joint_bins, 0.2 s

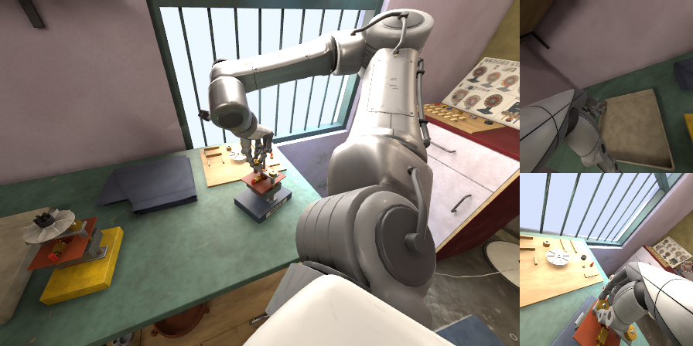R joints 125 99 -122 126 -101 102 -50, 407 -459 155, 1 -1 -100, 2 -100 1, 15, tips 16 35 134, 26 67 135, 6 66 135, -11 43 68. L joints 77 57 -44 115 66 -99 66, 659 189 275, 0 0 -100, -100 0 0, 104, tips 9 10 133, 25 -112 135, 6 -113 135, -11 -113 131. Torso joints 627. Base. Head -54 38. Camera 106 -70 498, 46 -63 -62, -81 -59 0

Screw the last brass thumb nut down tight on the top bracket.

117 110 126 102 162 141 187 1 128 128 128 128 128 128 128 128 128 128 128 126 128 128 128 128 128 128 128 255 128 128 128 128 128 128 128 128 128 128 128 128 127 128 128 128 128 128
